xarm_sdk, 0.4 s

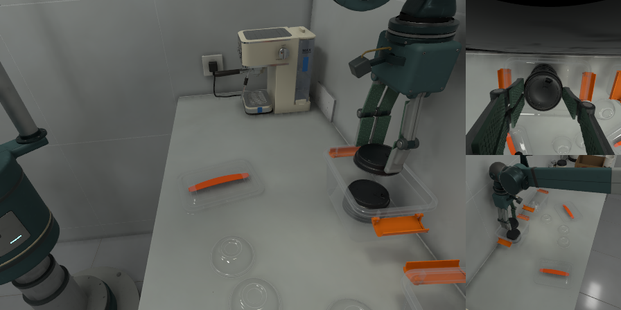R 916 602 172, 0 0 -100, 71 -71 0, 80. Camera 994 86 499, -55 59 -59, 76 65 -6
arm.set_servo_cartesian([915.6, 602.5, 172.2, -179.9, 0.0, 45.1])
arm.set_gripper_position(417)

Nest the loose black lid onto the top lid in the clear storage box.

arm.set_servo_cartesian([916.1, 602.0, 120.7, -179.9, 0.1, 45.1])
arm.set_gripper_position(414)
